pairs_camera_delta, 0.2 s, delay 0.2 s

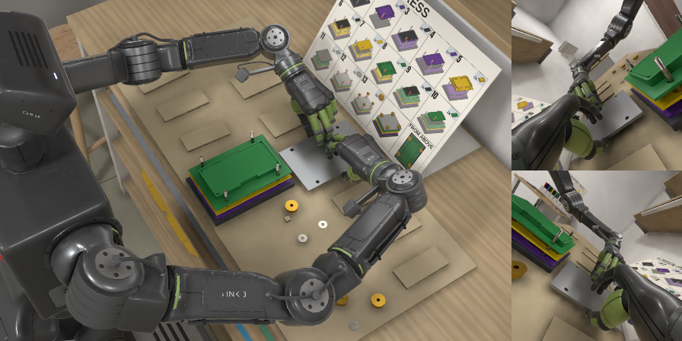R 175 -15 1433, -19 16 97, -47 -88 6, 35, tips 15 19 125, 24 69 126, 6 70 126, -10 40 66, -22 39 59. L 132 -74 1475, 29 81 50, -44 -35 82, 34, tips 15 -20 125, 24 -69 126, 6 -70 126, -10 -40 66, -21 -39 60. Base. Camera 1191, 0 -58 -81

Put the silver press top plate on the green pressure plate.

R: position x=-4 y=-5 z=+4 rotation rx=+0.2 ry=-0.4 rz=-0.1 grip=-13 thumb thumb_x=+0 thumb_y=+8 thumb_z=+0 index index_x=+0 index_y=+0 index_z=+0 middle middle_x=+0 middle_y=+0 middle_z=+0 ring ring_x=-1 ring_y=+0 ring_z=+0 little little_x=+0 little_y=+0 little_z=+0 | L: position x=+3 y=+3 z=-4 rotation rx=-0.4 ry=+0.1 rz=+0.1 grip=-13 thumb thumb_x=-1 thumb_y=-7 thumb_z=-1 index index_x=+0 index_y=+0 index_z=+0 middle middle_x=+0 middle_y=+0 middle_z=+0 little little_x=+0 little_y=+0 little_z=+0 | base forward=+0 left=+0 turn_left=+0.0
